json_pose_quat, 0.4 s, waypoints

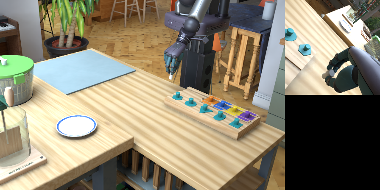R 415 221 121, 14 -6 -99, 98 15 13, 14, tips 15 31 124, 23 60 126, 6 60 125, -10 42 56, -22 41 51. Base. Camera 1577 1158 751, -64 -62 -46, -71 70 4
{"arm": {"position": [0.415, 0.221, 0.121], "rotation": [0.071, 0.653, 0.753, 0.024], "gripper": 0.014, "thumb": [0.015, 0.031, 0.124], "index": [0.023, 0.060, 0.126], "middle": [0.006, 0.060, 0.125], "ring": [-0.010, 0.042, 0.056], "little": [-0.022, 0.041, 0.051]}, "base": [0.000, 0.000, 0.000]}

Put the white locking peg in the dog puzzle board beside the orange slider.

{"arm": {"position": [0.384, 0.377, 0.108], "rotation": [0.081, 0.513, 0.853, 0.046], "gripper": 0.000, "thumb": [0.016, 0.042, 0.121], "index": [0.022, 0.055, 0.124], "middle": [0.006, 0.056, 0.123], "ring": [-0.011, 0.042, 0.056], "little": [-0.021, 0.041, 0.051]}}
